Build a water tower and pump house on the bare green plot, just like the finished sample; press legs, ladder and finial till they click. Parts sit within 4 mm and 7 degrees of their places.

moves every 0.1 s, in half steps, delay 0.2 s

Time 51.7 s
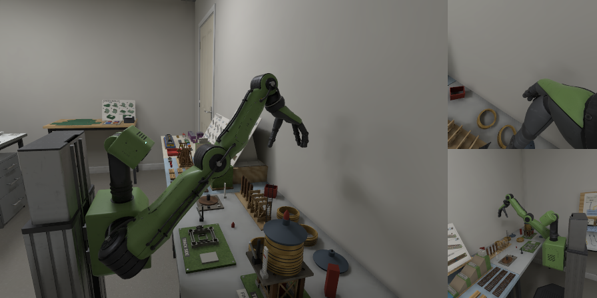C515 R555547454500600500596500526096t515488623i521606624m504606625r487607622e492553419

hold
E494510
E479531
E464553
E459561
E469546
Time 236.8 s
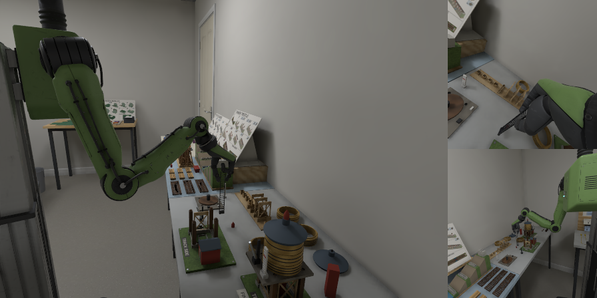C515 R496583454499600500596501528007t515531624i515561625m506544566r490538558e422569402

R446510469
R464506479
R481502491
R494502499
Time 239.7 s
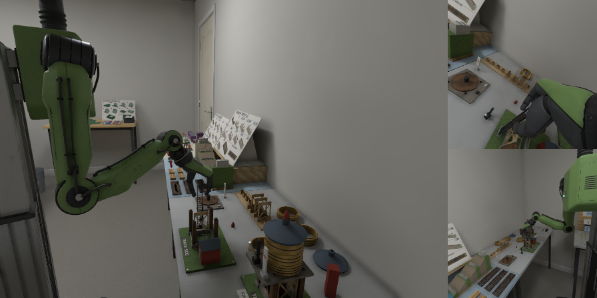C515 R481592445499600502596501527017t515525624i515569625m506545571r490539564e408569390

R500494500m500500502
R500484500
R500476500498502500500m500500501
R500474500m500499501
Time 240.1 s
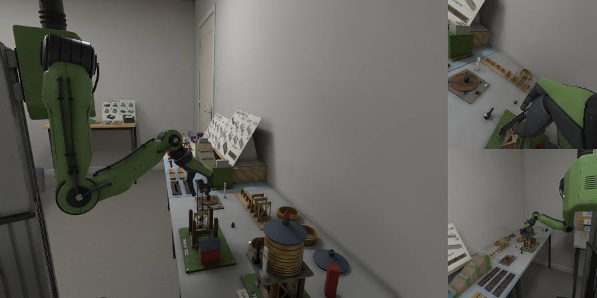C515 R481590445499600502596501527017t515524624i515569625m507544573r490540566e408569390

R500472500
R500468500500500498500m500500501
R500466500501500496500
R498468500501500496500
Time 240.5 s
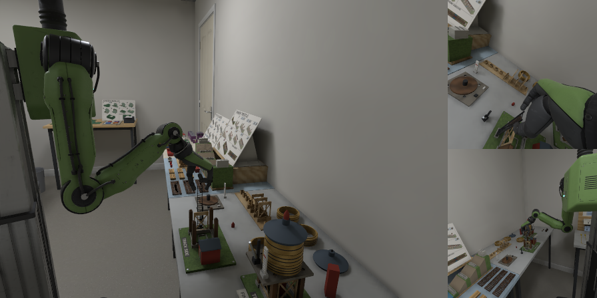C515 R482584445499600501596500526017t515524624i515569625m507543574r490540566e411569391

R498476500
hold
hold
hold
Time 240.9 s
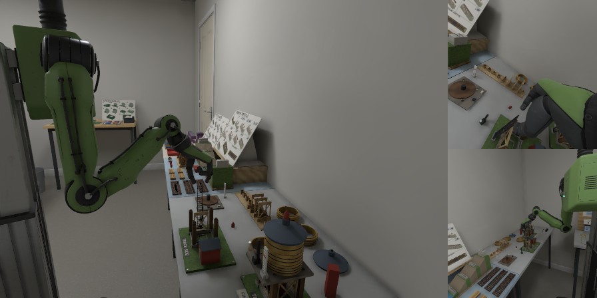C515 R481579445501600502596498526017t515524624i515569625m507544574r490540566e413569392

Rt504502501i500504501m500500501
Rt529515498i499524500m499502517r500500507
Rt547535485i503549491m497527545r498508533
Rt545552468i509560476m496579543r495549553
Rt518558457m499604506r490593530
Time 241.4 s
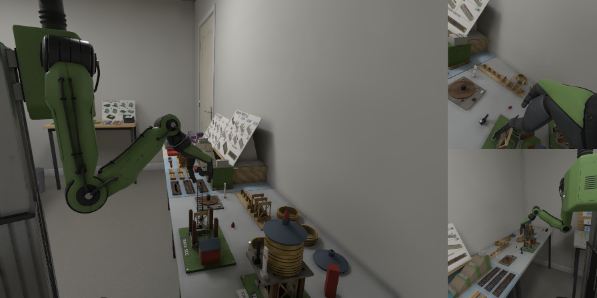C515 R481579445501600502596498526018t546539622i515596625m505548598r491539579e413569392

Rt492547463i508520485m501576481r494587499
Rt487525481i505509492r500548481
Rt491507497i501501500m501505495
Rt498492507i494478517m500478515r501494504
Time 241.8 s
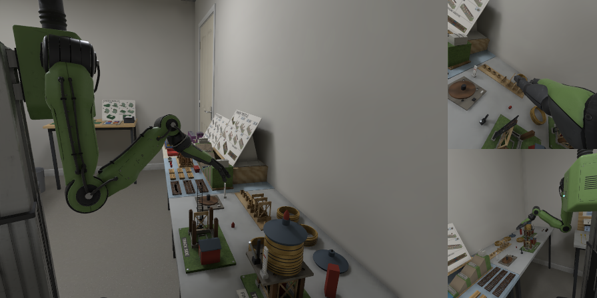C515 R481579445501600502596498526029t560602575i526641600m504651605r482637605e413569392

Rt494479512i491445528m499431519r502455517
Rt484466511i493422520m501403485r505414496
Rt471458500i497438506m502424456r507419458
Rt472464495m503467458r506455451
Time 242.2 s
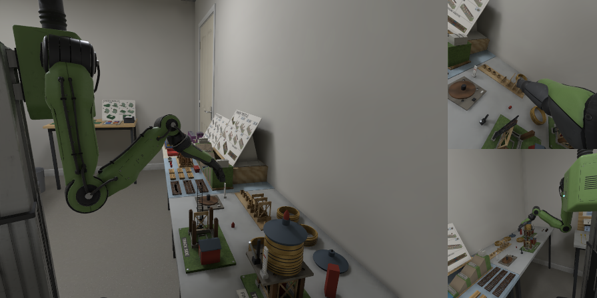C515 R481579445501600502596498526000t546575589i516573629m504559609r486564612e413569392

Rt482478494
Rt491490496i500496499m500498493
Rt497498497i501496499m500500495r500500495
R500498500501498496500t499499498r500501495
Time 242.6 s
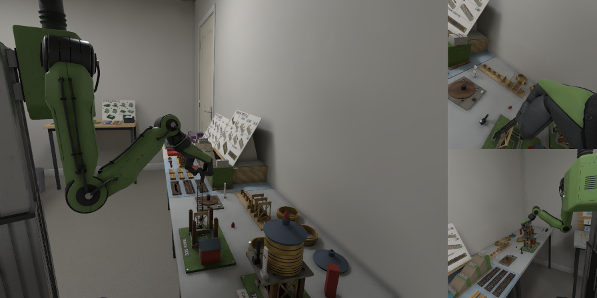C515 R481579445501600502596498526000t524546583i517551626m506543578r490539571e413569392

R499494496507498489500t499499498
R496492493510496482500
R494494490516494477500t498500499
R494498490516490475500t499500500
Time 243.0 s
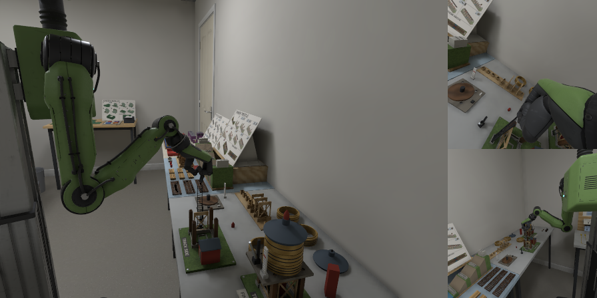C515 R481578445508599506596490528000t522544581i517549625m506544574r490540566e410568387

R494500492516486475500
R495500497513486480500
R498500501510488486500
R499500504506492491500
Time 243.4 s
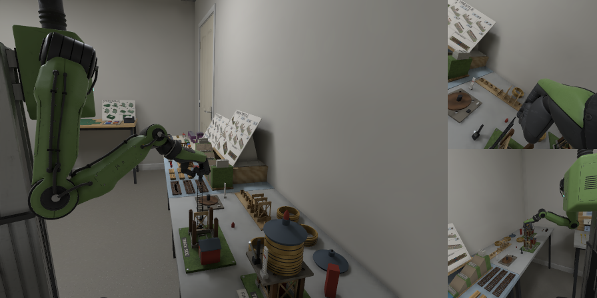C515 R481578443524595518590471534000t521544580i517548625m506544574r490540566e403562372

R500502502
hold
R500500500
hold
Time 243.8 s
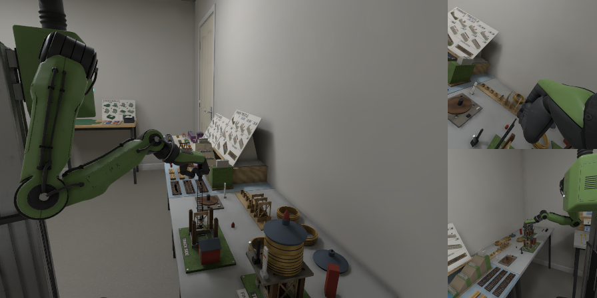C515 R481578444527594522587467536000t521544580i517548625m506544574r490540566e402561368

R500506500
R502520500
R502526499500498500500
R502522499
R500516500
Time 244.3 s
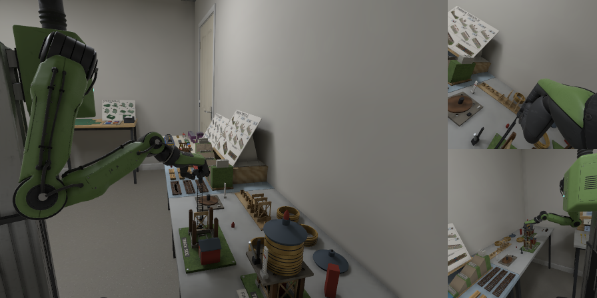C515 R481581444527594522587467537000t521544580i517548625m506544574r490540566e401561369

R500514500498500501500
R499514498i500499500
R499518496497500503500
R499524494497502505500i500497499
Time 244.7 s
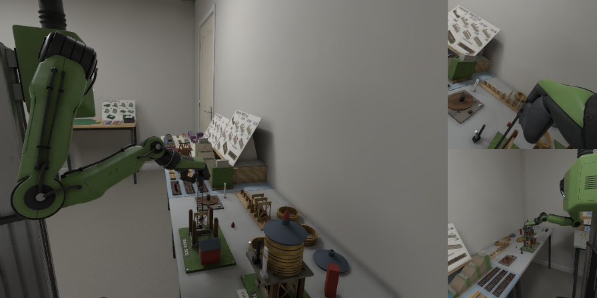C515 R481583444527594522587467537000t521544580i517550625m506544574r490540566e400561369

R502528492i500496499
R502532492
R502532492494502507500i501494498
R504532493494502507500i501495499
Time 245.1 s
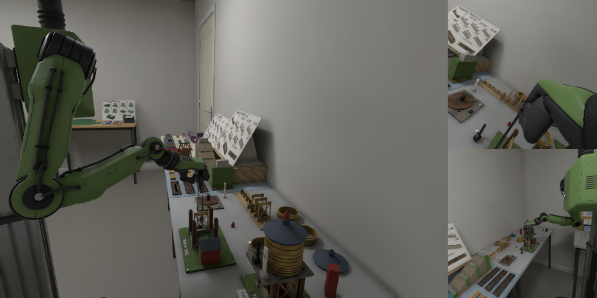C515 R481583444527594522587467537000t521544580i517551625m506544574r490540566e400561368

Ri501494498
hold
R501524496i501494498
R500512498497500503500
